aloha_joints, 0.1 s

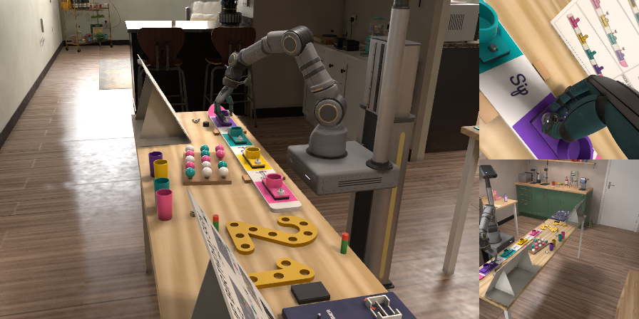R joints 35 24 -25 95 35 58 -83, 351 -326 56, -27 -3 -96, 95 13 -27, 19, tips 12 24 105, 18 55 106, 4 56 106. Torso joints 430. Base. Camera 800 1471 589, -25 -90 -36, -96 26 2
[0.603, 0.427, -0.441, 1.659, 0.619, 1.016, -1.444, 0.23, 0.012, 0.024, 0.105, 0.018, 0.055, 0.106, 0.004, 0.056, 0.106, 0.430, 0.000, 0.000, 0.000]

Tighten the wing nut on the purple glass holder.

[0.376, 0.337, -0.615, 1.815, 0.499, 0.731, -0.699, 0.22, 0.012, 0.024, 0.104, 0.018, 0.054, 0.106, 0.004, 0.054, 0.106, 0.430, 0.000, 0.000, 0.000]
